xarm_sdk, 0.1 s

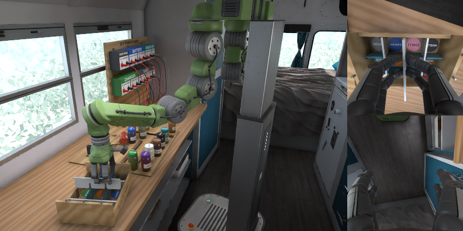R 150 -593 170, 0 0 -100, 100 2 0, 126, tips 18 -74 147, 18 74 147, -18 74 147, -18 -74 147. L 241 637 98, 0 0 -100, -45 89 0, 0, tips 19 5 146, 18 -10 146, -18 -8 146, -18 7 146. Base. Camera -350 1139 634, 48 -79 -37, -85 -52 0
right.set_servo_cartesian([149.7, -593.3, 170.4, -179.9, -0.1, 91.3])
right.set_gripper_position(850)
right.move_thumb(18.4, -73.9, 146.7)
right.move_index(18.4, 73.7, 146.7)
right.move_middle(-18.4, 73.7, 146.7)
right.move_ring(-18.4, -73.7, 146.7)
left.set_servo_cartesian([241.0, 636.9, 97.8, 179.9, 0.1, -153.2])
left.set_gripper_position(0)
left.move_thumb(18.6, 5.0, 146.4)
left.move_index(18.4, -9.8, 146.4)
left.move_middle(-18.4, -8.3, 146.5)
left.move_ring(-18.4, 6.7, 145.8)
base.move(0.0, 0.0, 0.0)

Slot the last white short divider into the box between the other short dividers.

right.set_servo_cartesian([149.8, -593.5, 170.2, -179.9, -0.2, 91.3])
right.move_ring(-18.4, -73.6, 146.7)
left.set_servo_cartesian([242.1, 638.0, 88.4, 180.2, 0.4, -154.7])
left.move_thumb(18.4, -13.1, 136.0)
left.move_index(18.4, 16.5, 131.8)
left.move_middle(-18.4, 18.9, 131.1)
left.move_ring(-18.4, -15.4, 133.8)
base.move(0.0, 0.1, 0.0)
